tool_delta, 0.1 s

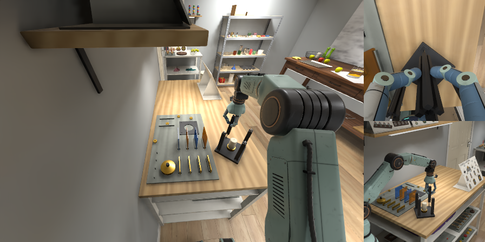R 298 492 541, 3 100 0, 86 -2 -51, 17, tips 0 -14 145, 16 10 146, -14 8 146. Base. Head -5 41. Camera 657, 0 66 75, 100 0 0

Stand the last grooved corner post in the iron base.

R498500530499500500485t501504498i479494489m518497492
